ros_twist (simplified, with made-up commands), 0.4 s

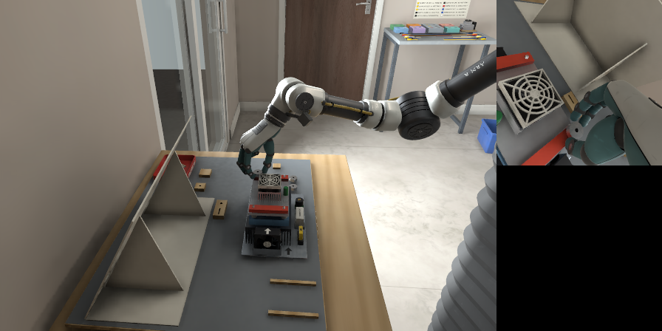R 543 -417 953, -1 -1 -100, 98 18 -1, 22, tips 14 28 124, 23 65 125, 6 65 125, -10 42 57, -22 41 52. Base. Camera 728 378 1466, -17 -84 -52, -98 21 -2

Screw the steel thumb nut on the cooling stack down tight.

twist: {linear: {x: 0.000, y: -0.001, z: 0.001}, angular: {x: 0.00, y: 0.01, z: 1.56}}
gripper: {position: 0.022}
thumb: {thumb_x: 0.000, thumb_y: 0.000, thumb_z: 0.000}
index: {index_x: 0.003, index_y: 0.003, index_z: 0.000}
middle: {middle_x: 0.000, middle_y: 0.000, middle_z: 0.000}
ring: {ring_x: 0.000, ring_y: 0.000, ring_z: 0.003}
little: {little_x: -0.002, little_y: -0.003, little_z: 0.008}
cmd_vel: {linear: {x: 0.000, y: 0.000}, angular: {z: 0.000}}
